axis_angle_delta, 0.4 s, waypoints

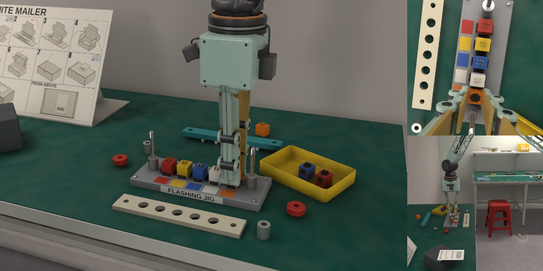R 737 -462 50, 0 0 -100, 100 0 0, 25. Camera 109 -652 416, 84 33 -42, 36 -93 -1

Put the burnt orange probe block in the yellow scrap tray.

position: 0.0 0.0 2.0; rotation: -0.85 -0.48 -0.24 0.1; gripper: 2.1
